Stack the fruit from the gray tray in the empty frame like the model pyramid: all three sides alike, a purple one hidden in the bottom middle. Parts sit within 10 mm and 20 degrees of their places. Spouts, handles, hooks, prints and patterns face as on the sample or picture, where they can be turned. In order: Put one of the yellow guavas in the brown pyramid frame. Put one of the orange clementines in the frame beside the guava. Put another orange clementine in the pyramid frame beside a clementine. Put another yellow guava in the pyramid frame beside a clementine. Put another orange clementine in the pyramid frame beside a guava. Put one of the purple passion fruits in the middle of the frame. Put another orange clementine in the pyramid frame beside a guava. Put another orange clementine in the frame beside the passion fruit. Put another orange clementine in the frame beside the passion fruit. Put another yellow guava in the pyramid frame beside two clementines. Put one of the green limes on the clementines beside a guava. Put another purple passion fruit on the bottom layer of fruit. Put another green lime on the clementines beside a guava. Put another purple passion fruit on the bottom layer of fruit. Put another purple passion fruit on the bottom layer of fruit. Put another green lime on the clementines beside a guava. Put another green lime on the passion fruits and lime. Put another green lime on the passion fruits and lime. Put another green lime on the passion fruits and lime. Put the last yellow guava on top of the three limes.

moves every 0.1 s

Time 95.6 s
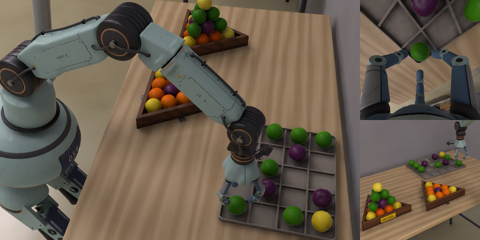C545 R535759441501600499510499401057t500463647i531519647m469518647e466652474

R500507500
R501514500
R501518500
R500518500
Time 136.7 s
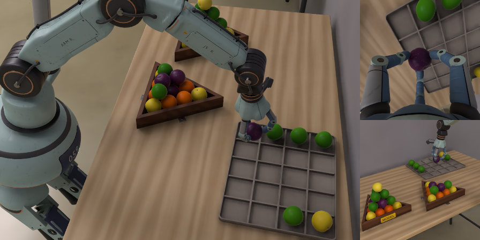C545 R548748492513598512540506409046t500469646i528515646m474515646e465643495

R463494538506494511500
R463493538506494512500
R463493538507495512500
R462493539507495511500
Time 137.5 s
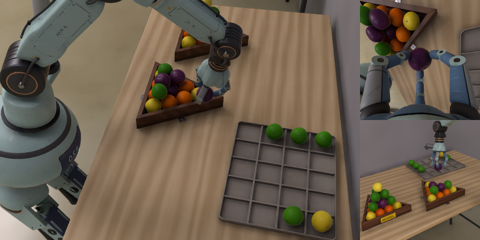C545 R515742527481594528548534419046t500469646i528515646m474515646e456633504

R462495539506495511500
R463497538506495510500
R468502533504497508500
R474508527502498505500
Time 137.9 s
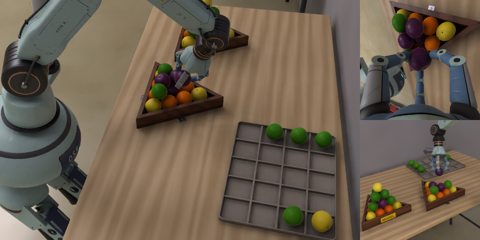C545 R500741543466588533548546425046t500469646i528515646m474515646e454631510

R483512518
R493514508
R498509502
R500503500501500500500
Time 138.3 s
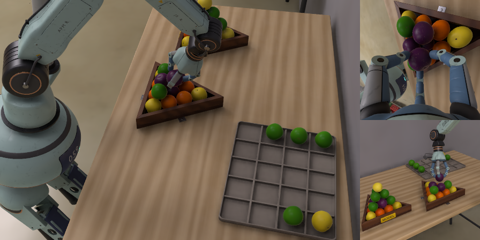C545 R495746548464587534547548426046t500469646i528515646m474515646e455632512

R500500500
hold
hold
R500507500
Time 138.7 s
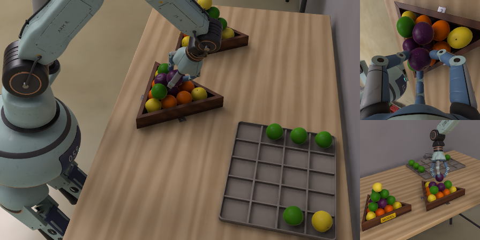C545 R495747548465587534547548426046t500469646i528515646m474515646e455632512

R500514500
R501518500
R501517500500501500500
R500513500
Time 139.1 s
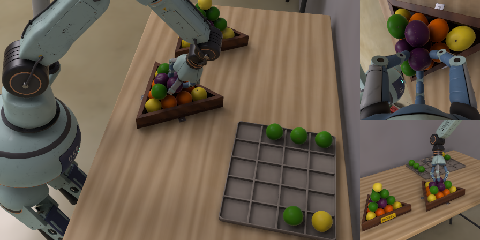C545 R495754548464587535547549426046t500469646i528515646m474515646e459636512

R500510500t500505499i492496498m507496498
R500506500t500502499i497499499m502499499
R500503500t500499500i501500500m499501500
Rt500497500i503501500m497502500
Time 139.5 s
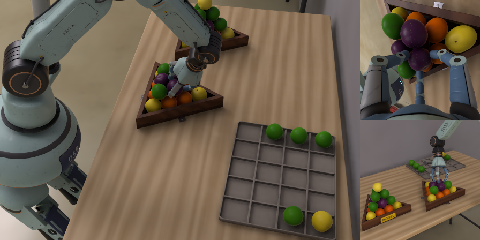C545 R495756548465587535547548426049t500467646i529516646m472516646e460637513

Rt500497500i502501500
hold
Ri501501500
R500499499
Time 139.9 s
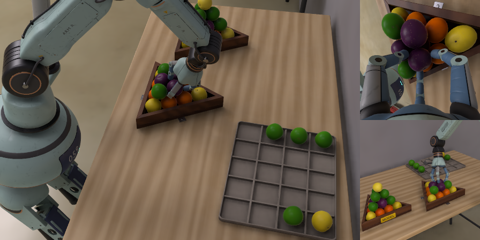C545 R495756548465587535547548426054t500465646i531517646m470517646e460637513

R503492497t500501500
R509484494
R520480488498499498500t500499500i501501500m499501500
R532481483497498497500m498501500
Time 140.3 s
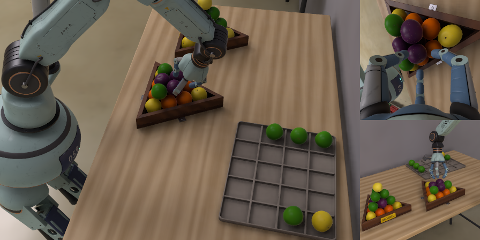C545 R501749544466588533548546426054t500465646i531517647m470518646e459636511

R542488480495497494500t500498501
R547496479494497492500
R549500478493497491500
R550503478493496491500
